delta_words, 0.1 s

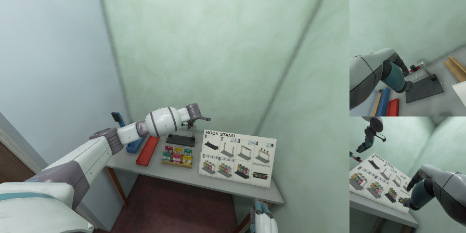R 358 621 229, 34 51 79, 20 -86 47, 15, tips 21 33 153, 23 83 154, 8 54 93. L 107 513 709, -10 97 21, -8 20 -98, 13, tips 21 -34 153, 23 -82 155, 8 -54 93. Base. Head 23 32. Camera 744, 0 53 85, 100 0 0

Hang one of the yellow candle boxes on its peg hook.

R right 0 tipaway 0t500500500i499500500m500500499 L left 13 down 15 near 54 ccw 1 tipright 2 open 1t500500500i500501500m500500500 B500500500
